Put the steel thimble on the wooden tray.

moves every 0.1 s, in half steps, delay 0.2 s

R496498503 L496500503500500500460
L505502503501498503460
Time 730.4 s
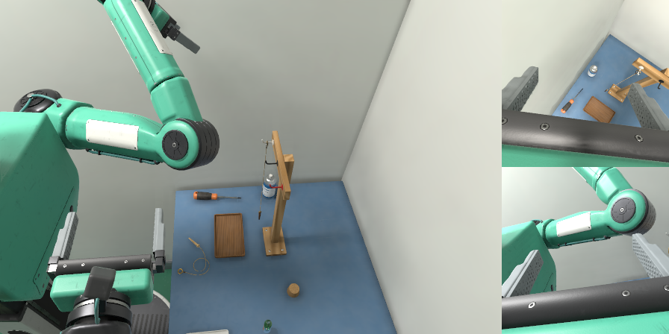C548 R453605321484507598598509515110e451686233 L461610458558574536554499416110e471618372

L520506502499496506460
L546510500498496512460
L572514499495496518472e506552494
L591514498490498517500e507544504
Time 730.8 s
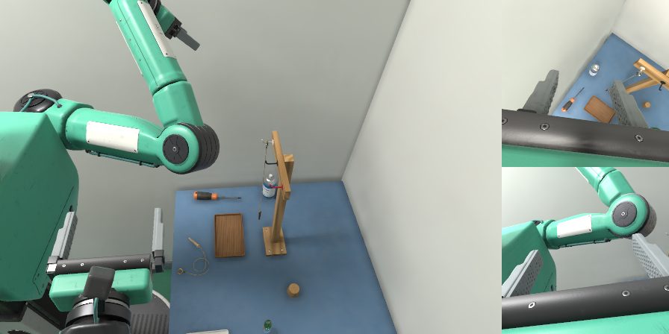C548 R453605321484507598598509515110e451686233 L469611458551578536556502417036e471622371

L598512500486502517500
L600510497481508517500
L601510492476512514500
L595506489473516512500e498450512
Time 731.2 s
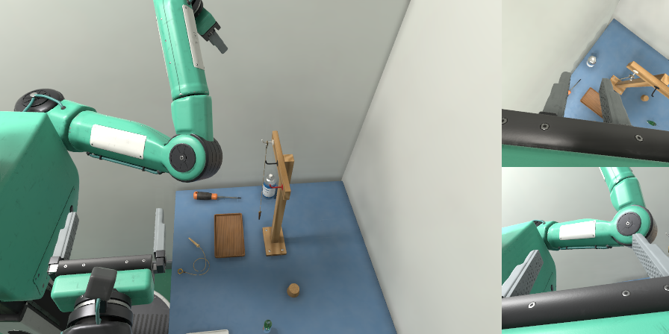C548 R454605321484507598598509515110e451686233 L491614457540588525553500415036e473627373

L587504484470518513500e492430509
L574502478470518513500e489424512
L565502474471518511500e487424515
L553504470471518511500e483422518
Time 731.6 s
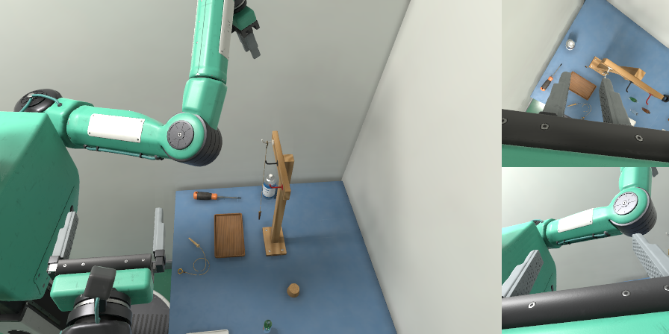C548 R453605321484507599598509515110e451686233 L508616454533594503544487411036e472614376

L542504466472518514500e481422521
L530506462472518517500e478426522
L522510457471518518500e476430523
L510516449475516520500e477438521
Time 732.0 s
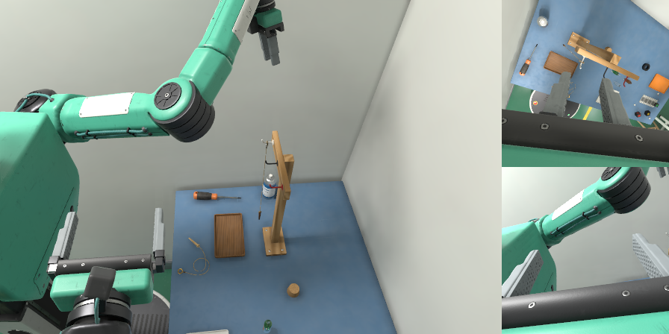C548 R453605321484507599598509515110e451686233 L519618446521595478535472410036e467598380

L500520443477514524500e477446517
L491524438481514526500e478456511
L482528437486512529500e481466505
L479526447491508525500e486478501
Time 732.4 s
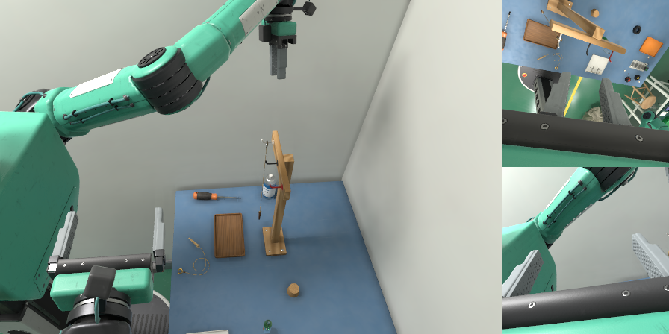C548 R453605321484507598598509515110e451686233 L520624432497591459530462413036e462585382

L482520462495506518500e493488501
L488512480497504510500e499496502
hold
L496498503
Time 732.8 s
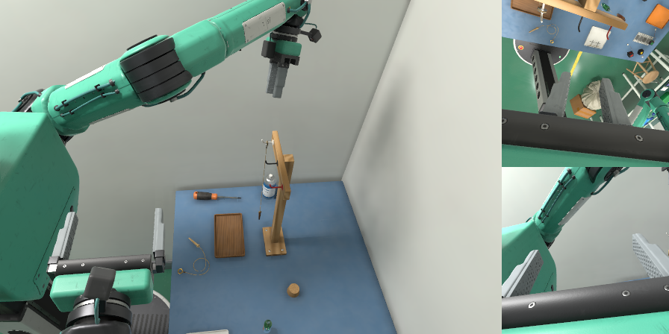C548 R453605321484507598598509515110e451686233 L517628424485589456531462413036e459581382

hold
hold
hold
hold
L494498503
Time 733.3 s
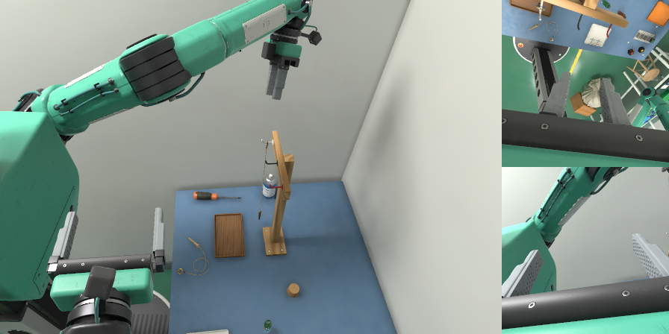C548 R453605321484507598598509515110e451686233 L517627424485589456531462413036e459581382

hold
hold
hold
L496500503498500499500
L502506505496500491500
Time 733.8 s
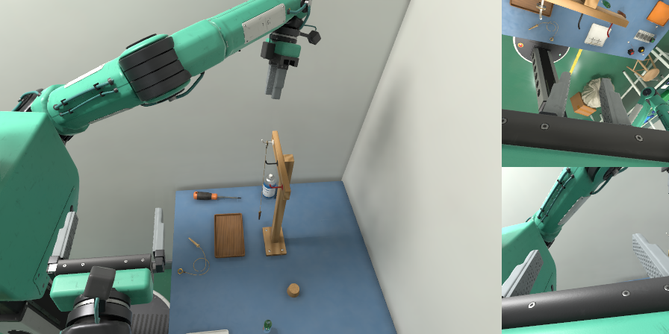C548 R453605321484507598598509515110e451686233 L517627424485589456531462413036e459581381

L508514511493502480500e496490511
L512524516491504467500e489480515
L517534519488502456500e486476517
L521542521490498448500e483470518
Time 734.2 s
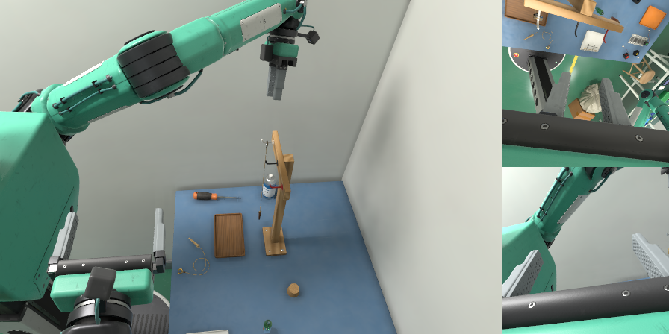C548 R453605321484507598598509515110e451686233 L520632426501587451522452415036e457578383

L520548525493496443500e478464520
L516550525500492443500e474462522
L504554525507486447500e470462520
L491558525512482454500e467462518
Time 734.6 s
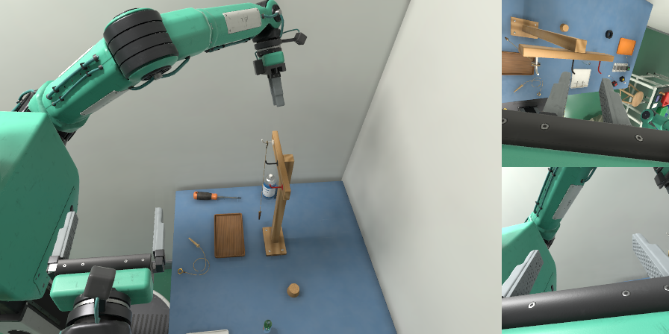C548 R453605321484507598598509515110e451686233 L524641431533579448505444417036e452570387

L477562521517478466500e467462518
L463562516520478477500e468466516
L452560512521482487500e471470516
L448556507521486496500e474476513
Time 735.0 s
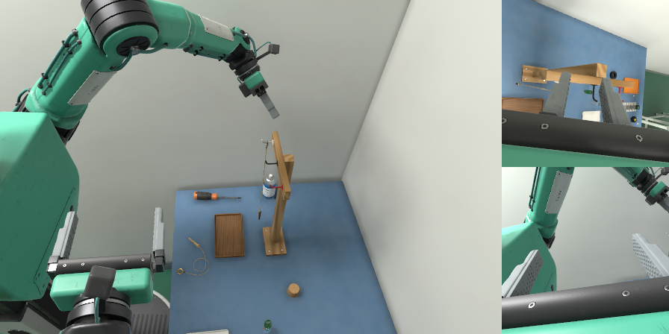C548 R453605321484507598598509515110e451686233 L520655435560571464503453412036e444562391

L450546504518490501500e479482509
L461532501512492502500e486488504
L475518500508496502500e495494502
L488506500
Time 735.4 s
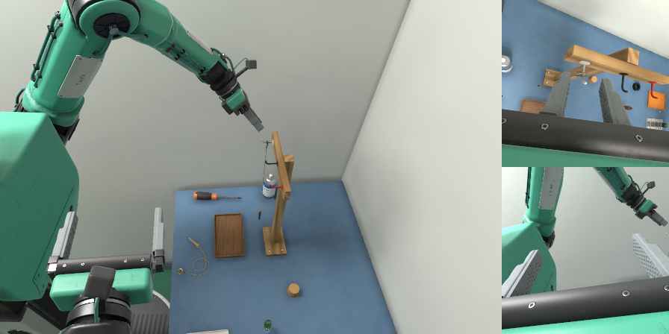C548 R453605321484507598598509515110e451686233 L509666435564574479511465407036e439557393

hold
hold
hold
L501504498501500503500
